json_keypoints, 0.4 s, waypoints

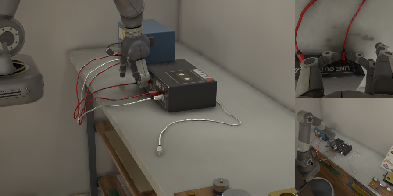R 501 50 36, 13 10 -99, 2 99 10, 13, tips 0 -20 158, 30 101 174, 0 16 161, -30 95 176. Base. Camera -21 -1443 571, 32 88 -35, 94 -35 -1
{"arm": {"points": [484.9, 38.0, 154.4, 500.5, 34.0, 34.4, 501.1, 66.5, 37.8], "thumb": [0.0, -19.8, 158.1], "index": [30.3, 101.1, 174.1], "middle": [0.0, 16.3, 160.5], "ring": [-30.3, 94.8, 176.0]}, "base": [0.0, 0.0, 0.000]}

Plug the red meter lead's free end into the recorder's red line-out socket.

{"arm": {"points": [465.4, 38.0, 150.0, 488.0, 36.6, 31.3, 486.9, 64.8, 34.2], "thumb": [0.0, -15.3, 157.9], "index": [30.3, 124.2, 156.8], "middle": [0.0, 12.3, 160.5], "ring": [-30.3, 124.8, 156.9]}, "base": [-0.1, 0.0, 0.000]}
